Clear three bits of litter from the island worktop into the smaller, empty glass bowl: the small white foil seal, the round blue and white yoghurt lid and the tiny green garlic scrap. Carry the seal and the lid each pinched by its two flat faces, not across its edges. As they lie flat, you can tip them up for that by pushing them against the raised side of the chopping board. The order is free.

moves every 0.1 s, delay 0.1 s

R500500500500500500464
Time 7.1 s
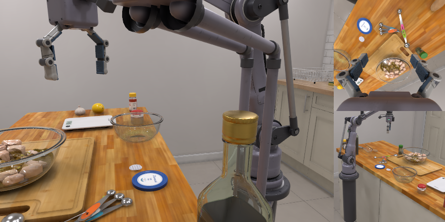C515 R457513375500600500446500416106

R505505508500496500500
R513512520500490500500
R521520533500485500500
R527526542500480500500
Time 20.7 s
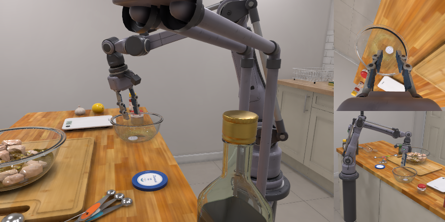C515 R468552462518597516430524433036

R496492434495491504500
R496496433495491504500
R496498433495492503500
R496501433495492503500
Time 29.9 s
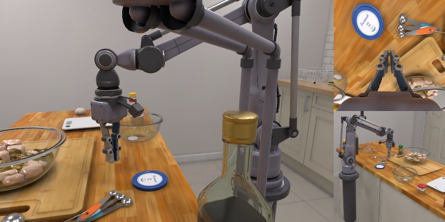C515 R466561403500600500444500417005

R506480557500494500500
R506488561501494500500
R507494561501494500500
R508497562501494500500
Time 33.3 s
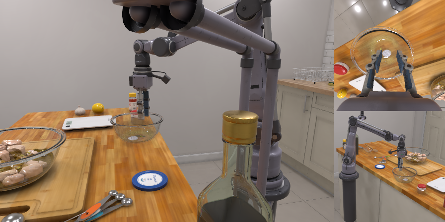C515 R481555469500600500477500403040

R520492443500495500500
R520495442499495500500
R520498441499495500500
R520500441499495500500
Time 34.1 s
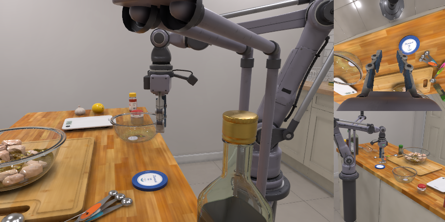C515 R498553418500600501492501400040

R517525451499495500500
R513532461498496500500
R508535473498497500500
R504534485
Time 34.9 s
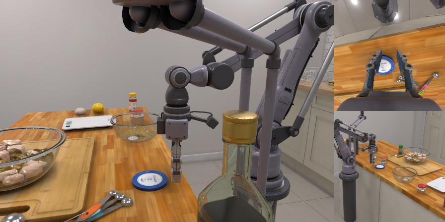C515 R506576396500600500500500400040

hold
hold
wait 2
R500506501500498500500
R500512502500497500500
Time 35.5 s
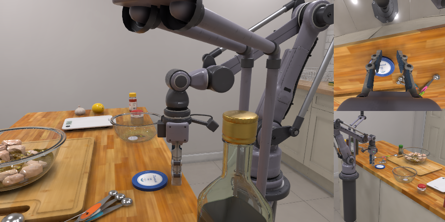C515 R506577396500600500502500400040

R499511502500498500500
R498507501
R496503500
R491501499
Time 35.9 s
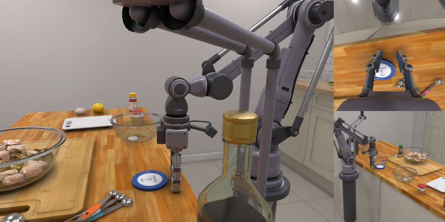C515 R505581397500600500504500400040

R479500499
R467500499
R465500499
R469500499500499500500
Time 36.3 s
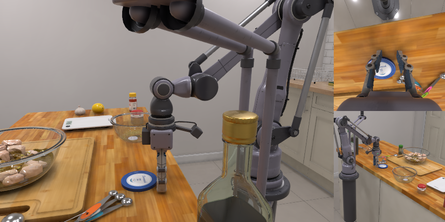C515 R493581396500600500504500400040

R474500500500496500500
R477500502500492500500
R480501503500491500500
R482502503500491501500
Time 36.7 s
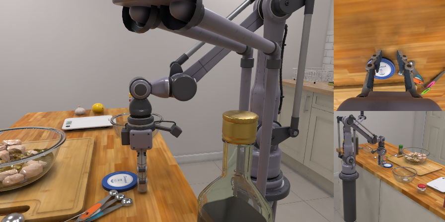C515 R483581397501600500513500401040

R486502502500493501500
R489501500500495500500
R491501499
R493501499
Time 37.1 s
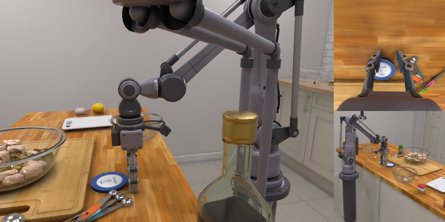C515 R477581397501600500521500402040

hold
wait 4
R499501499
R498501499
hold
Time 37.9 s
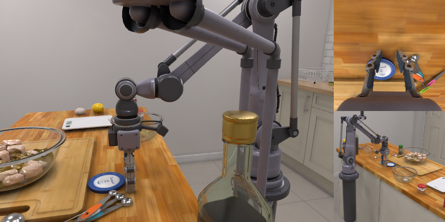C515 R477581397500600500521500402040

hold
hold
R499498500
R499495500
R499489499
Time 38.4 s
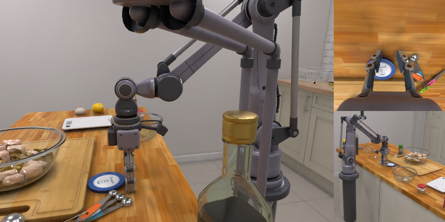C515 R476580397501600500521500402040

R498484499
R496481499
R494479498
R491478497
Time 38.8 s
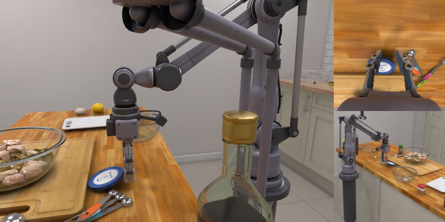C515 R476572397501600500521500402040

R488479497
R486482497
R485484497
R485486496
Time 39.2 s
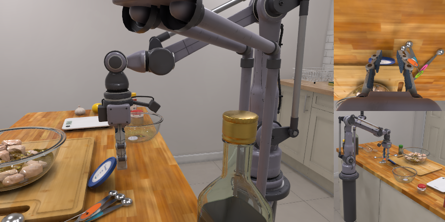C515 R470564396501600500521500402040

R486489496
R488493497
R489496497
R490498498
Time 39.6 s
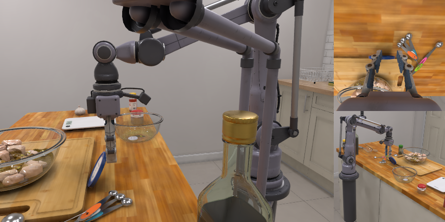C515 R465560394501600500521500402040

R491499498
R492501498
R494503498
R496503498
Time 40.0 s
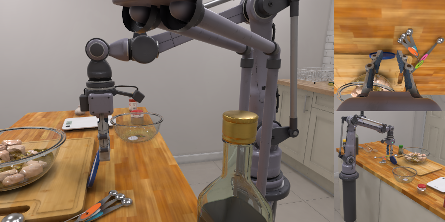C515 R462560394500600500521500402040

hold
hold
hold
R497500498500517500500
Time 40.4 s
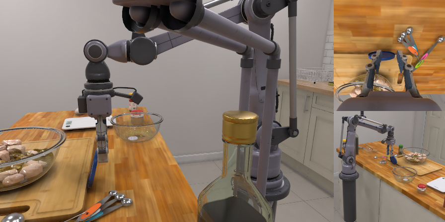C515 R462560394500600500521500402040

R493501496500536500500
R490502497500547500500
R488503500500552500500
R487505503500554500500
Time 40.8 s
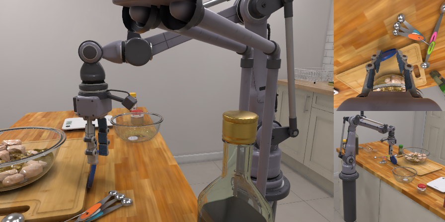C515 R457561393500600500457500410040

R488506507499554500500
R489506510499551500500
R490506511500545500500
R493505508500530500500
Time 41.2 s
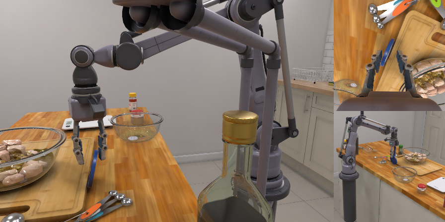C515 R452563396500600500406500465040

R497503505500516500500
R499501502500506500500
hold
hold
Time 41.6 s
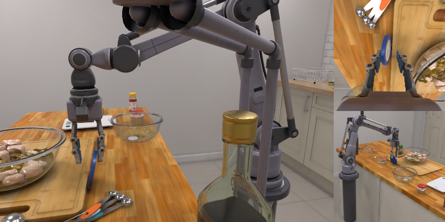C515 R451564398500600500402500479040

R500500500500500500468
hold
hold
hold
hold
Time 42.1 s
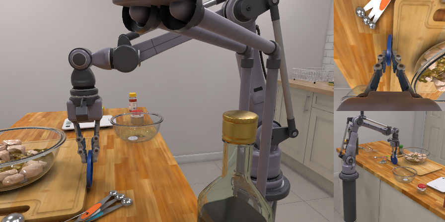C515 R451564398500600500402500479008

hold
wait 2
R502484502
R505467506500500502500
R507457516499500505500
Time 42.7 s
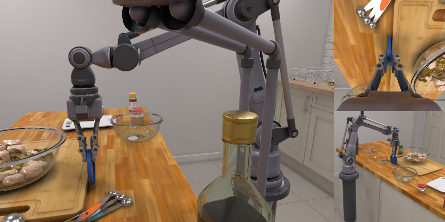C515 R452559398500600500402500479008

R508455527498500507500
R512465540498500508500
R515478550498500510500
R516487554498500511500
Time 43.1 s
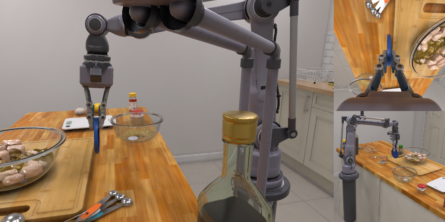C515 R457543412489599497403488479008

R516493555499500510500
R516496556499500510500
R516498557498500510500
R516500556498500510500
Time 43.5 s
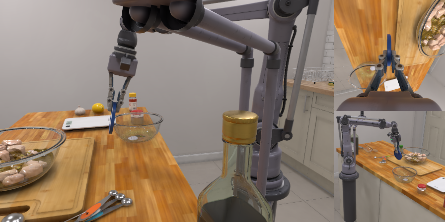C515 R464540437473596493406472480008

R516501556499500510500
R516502556499501509500
R516505555499501509500
R516510555499500510500
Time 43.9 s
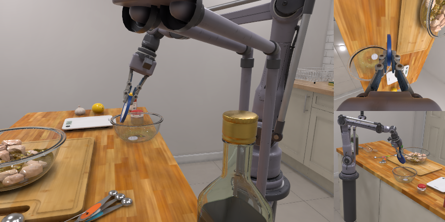C515 R471540462459591490411458481008

R515516552499500510500
R511528540499500508500
R508539527499500506500
R505541515499500504500
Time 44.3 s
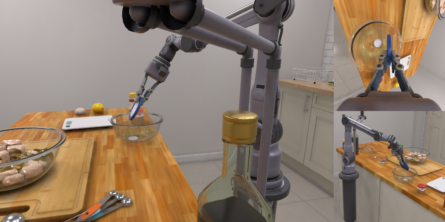C515 R476550481446583488419445482008

R502535507
R500526502
R500517500
R500508500
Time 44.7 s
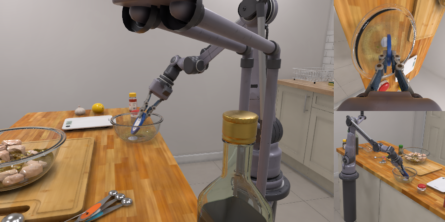C515 R477564484444582487420442483008

hold
hold
R500500500500500500537
hold
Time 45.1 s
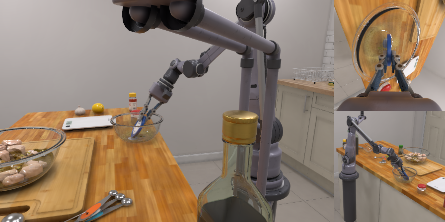C515 R477565484444582487420443483008

hold
hold
R501499500
R504494501
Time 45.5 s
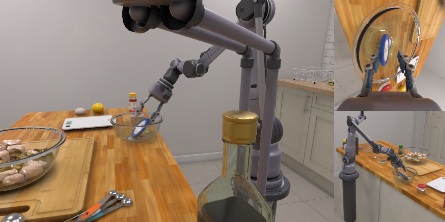C515 R477565484444582487420443483045

R507488502
R511480502502498496500
R514474503503496491500
R514469503505494486500
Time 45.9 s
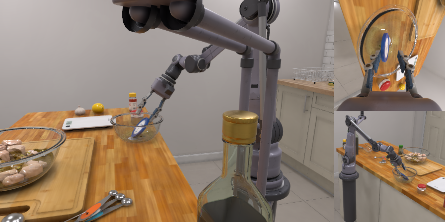C515 R481559485448585488418447480045

R513466503507492482500
R511468502507491481500
R509472501506492481500
R506478501506493484500
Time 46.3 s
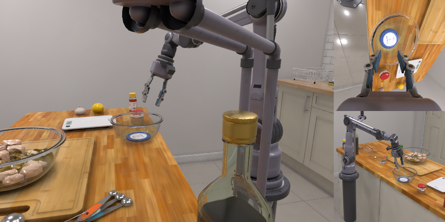C515 R487544487474596492410472466045

R504482501505494486500
R503486501504495489500
R503489501503496491500
R503492500502497493500
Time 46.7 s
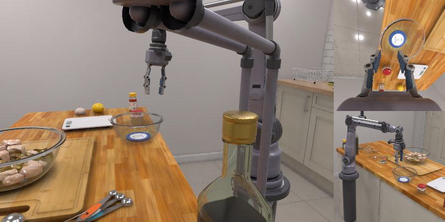C515 R489537487494600498410493457045

R501494500502498495500
R501497500
hold
R500500500
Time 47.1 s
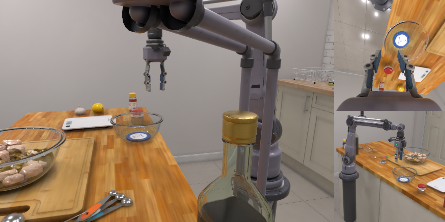C515 R490534487500600500411500454045

hold
hold
hold
hold
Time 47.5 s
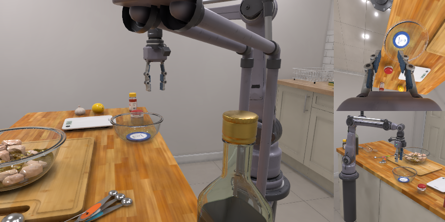C515 R489534487500600500411500455045

hold
hold
hold
hold
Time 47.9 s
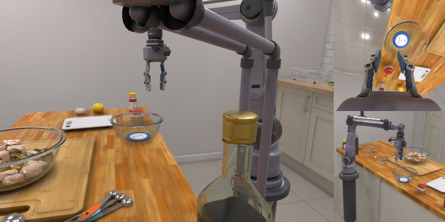C515 R489534487500600500411500455045

done
